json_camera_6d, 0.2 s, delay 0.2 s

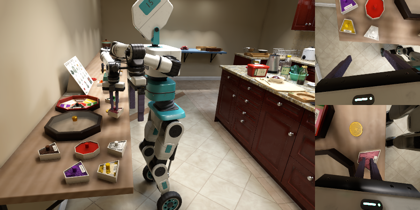R -271 17 1293, -4 93 37, 100 6 -6, 18. L -93 30 902, -4 93 37, -35 -36 86, 128. Base. Camera 587, 4 -93 -37
{"right": {"position": [-0.271, 0.017, 1.293], "rotation": [0.079, -0.367, 0.927, 0.996, 0.064, -0.060], "gripper": 0.018}, "left": {"position": [-0.093, 0.030, 0.902], "rotation": [-0.936, 0.098, -0.338, -0.350, -0.360, 0.865], "gripper": 0.128}, "base": [0.000, 0.000, 0.000]}

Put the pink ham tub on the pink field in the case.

{"right": {"position": [-0.318, -0.053, 1.303], "rotation": [0.148, -0.360, 0.921, 0.988, 0.091, -0.124], "gripper": 0.012}, "left": {"position": [-0.093, 0.030, 0.902], "rotation": [-0.936, 0.098, -0.338, -0.350, -0.360, 0.865], "gripper": 0.128}, "base": [0.000, 0.000, 0.000]}
